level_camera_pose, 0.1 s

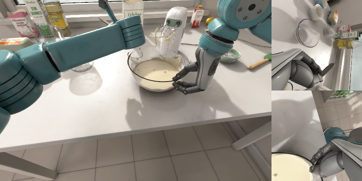R 134 267 284, -51 72 47, 32 66 -68, 0, tips 15 38 125, 24 54 125, 6 52 125. L -101 185 514, -6 -9 99, 63 -78 -3, 0, tips 13 -40 123, 21 -51 125, 6 -50 125. Camera 360, 0 74 67, 100 0 0
R533567321449572547532566432000t500500500i500500500m500500500 L475546379494491599563422497000t500500500i500500500m500500500

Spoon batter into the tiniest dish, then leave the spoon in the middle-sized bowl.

R534567321449572548532567433000t501517494i498494498m500496498 L469547378491496599549413501000t501466481i498517491m498522484
